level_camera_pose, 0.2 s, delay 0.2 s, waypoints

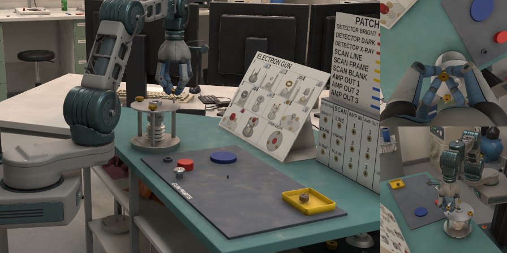R -43 441 1870, 0 100 0, -82 0 -57, 20, tips 0 -19 156, 19 0 156, 0 19 157, -19 0 156. Base. Camera 625, 0 29 96, 100 -2 0
R489610717500600500418500443020t500500500i500500500m500500500r500500500 B500500500

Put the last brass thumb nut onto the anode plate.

R489614718500600499417499444005t500509496i484499491m500485492r515499492
